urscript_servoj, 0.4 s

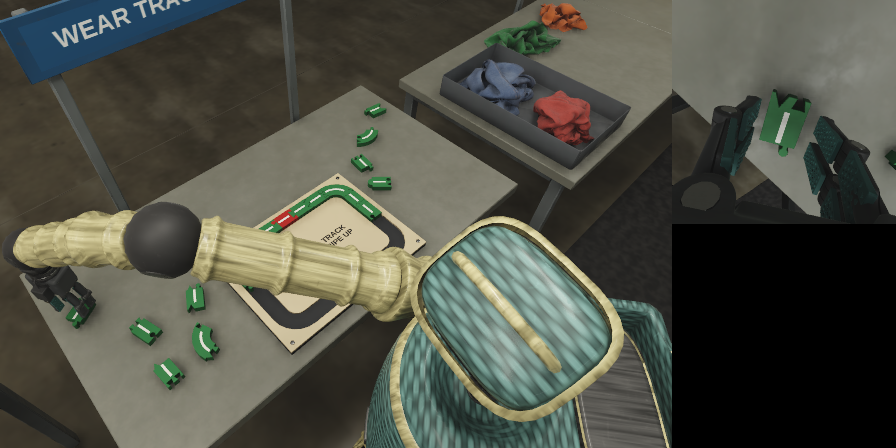R joints 119 -12 -20 67 28 -57 80, 946 -226 53, 0 0 -100, -99 10 0, 57. Torso joints 636. Base. Camera 221 263 1090, 9 -62 -78, -99 -14 0
servoj([2.0684, -0.2079, -0.3532, 1.1667, 0.4907, -0.9933, 1.3976])
rq_move(125)
set_torso([0.636])
set_base([0.000, 0.000, 0.0000])

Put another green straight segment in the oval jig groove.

servoj([2.0594, -0.2062, -0.3518, 1.1674, 0.4915, -0.9834, 1.3961])
set_base([0.000, 0.000, 0.0001])
